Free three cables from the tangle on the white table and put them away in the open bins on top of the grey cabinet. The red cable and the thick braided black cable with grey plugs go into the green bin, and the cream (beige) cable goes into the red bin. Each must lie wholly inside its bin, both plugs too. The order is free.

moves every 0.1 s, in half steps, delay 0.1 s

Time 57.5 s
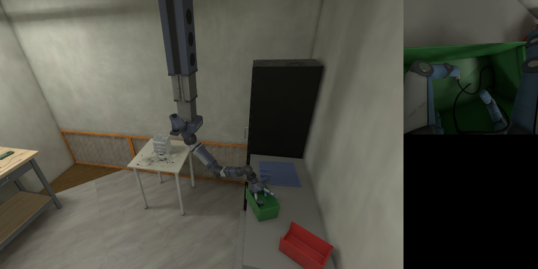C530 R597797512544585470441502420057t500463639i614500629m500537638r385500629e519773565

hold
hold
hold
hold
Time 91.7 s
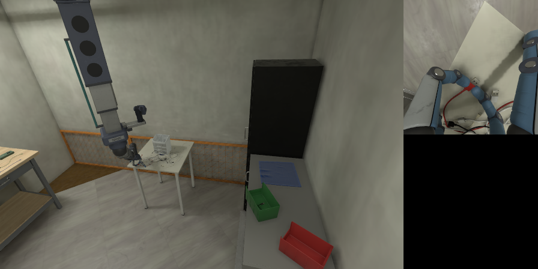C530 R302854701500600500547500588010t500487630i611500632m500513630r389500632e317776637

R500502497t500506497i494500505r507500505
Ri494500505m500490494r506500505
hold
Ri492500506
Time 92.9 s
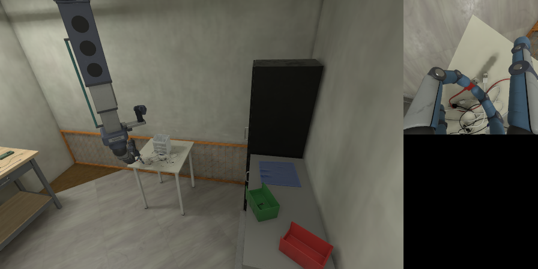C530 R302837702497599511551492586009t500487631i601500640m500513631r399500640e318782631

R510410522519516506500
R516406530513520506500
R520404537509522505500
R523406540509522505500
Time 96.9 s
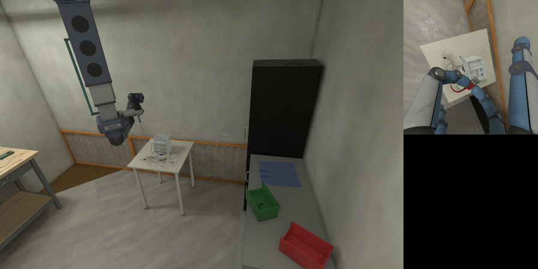C530 R323720739499594534596491527009t500487631i601500640m500513631r399500640e327698662

R500460500e500460500
R500458500e500458500
R500460500e499462499
R500460500e500460500
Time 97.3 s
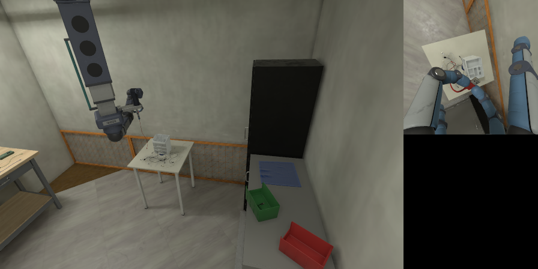C530 R323711739499594535596491527009t500487631i601500640m500513631r399500640e327689662

R500460500e499460499
R500458500e500458500
R500456500e500456500
R500462500e500462500
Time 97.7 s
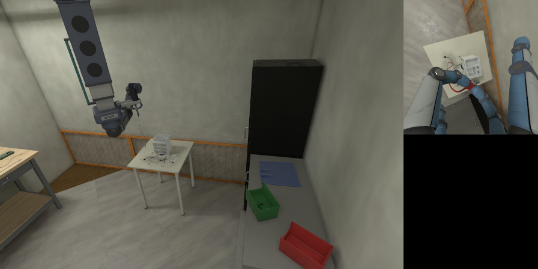C530 R323702739499594534596491527009t500487631i601500640m500513631r399500640e327680662

R500466500e500466500
R500464500e499464499
R500460500e500460500
R500458500e500458500
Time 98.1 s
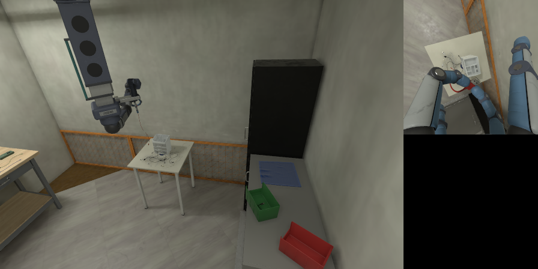C530 R323693739499594535596491527009t500487631i601500640m500513631r399500640e327672662

R500458500e500458500
R500464500e500464500
R500464500e500464500
R500466500e500466500
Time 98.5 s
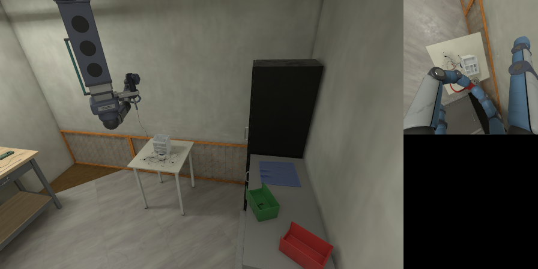C530 R323685739499594534596491527009t500487631i601500640m500513631r399500640e327663662

R500468500e501470499
R500464500e499464499
R500460500e500460500
R500460500e500460500
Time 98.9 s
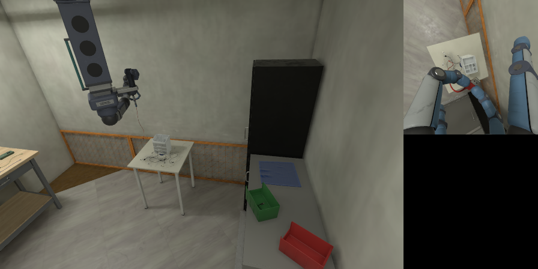C530 R323677739499594535596491527009t500487631i601500640m500513631r399500640e327656662

R500464500e500462500
R500470500e500468500
R500478500e501478499
R500486500
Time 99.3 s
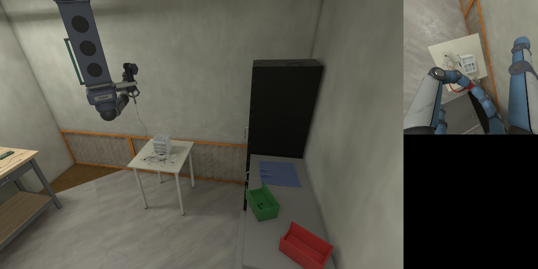C530 R323670739499594534596491527009t500487631i601500640m500513631r399500640e327648661

hold
hold
hold
hold
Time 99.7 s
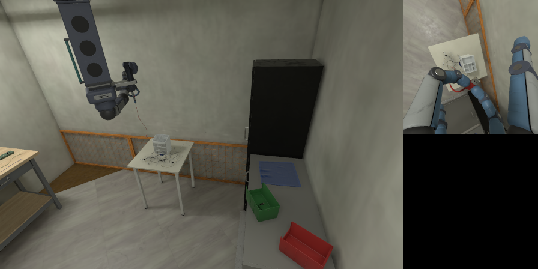C530 R323669739499594534596491527009t500487631i601500640m500513631r399500640e327646661

hold
R500498500
hold
hold
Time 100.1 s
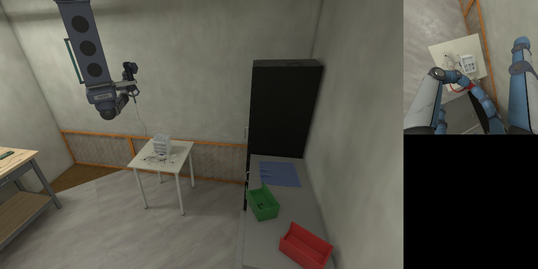C530 R323668739499594534596491527009t500487631i601500640m500513631r399500640e327646661

hold
hold
hold
hold
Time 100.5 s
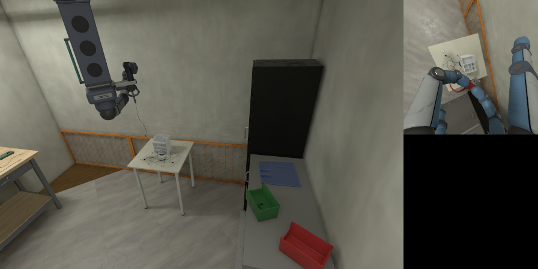C530 R323668739499594534596491527009t500487631i601500640m500513631r399500640e327646661

hold
hold
hold
hold
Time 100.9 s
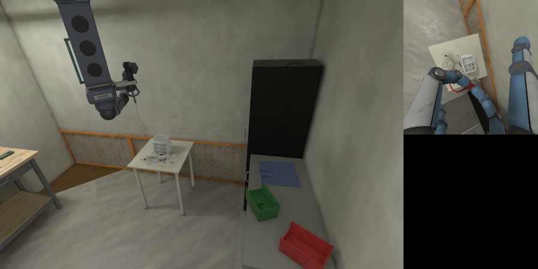C530 R323668739499594534596491527009t500487631i601500640m500513631r399500640e327646661

hold
hold
hold
hold
B501500499
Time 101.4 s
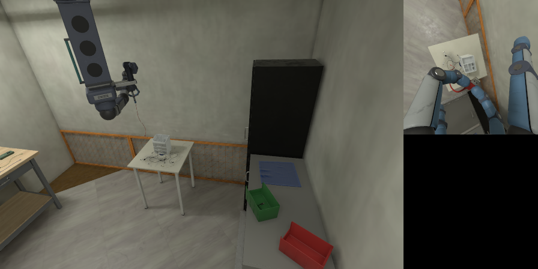C530 R323668739499594534596491527009t500487631i601500640m500513631r399500640e327646661

B502501494
B505502487
B508503479
B511504472
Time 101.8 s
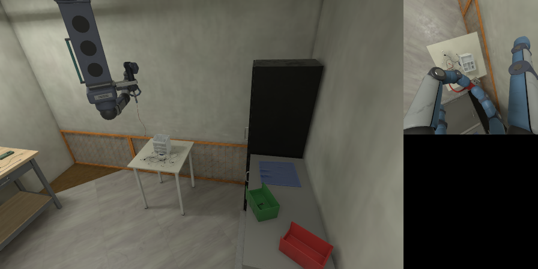C530 R329668741500594534597491524009t500487631i601500640m500513631r399500640e329646662

B513505465
B516506458
B518507452
B521507446
